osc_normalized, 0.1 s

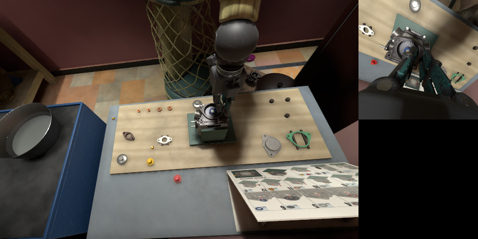R 642 -549 196, 0 0 -100, 59 80 -1, 17. Camera 785 -843 670, -39 29 -87, 74 67 -10

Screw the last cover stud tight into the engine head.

[0.014, 0.029, 0.005, 0.011, -0.002, 0.351, 0.70]
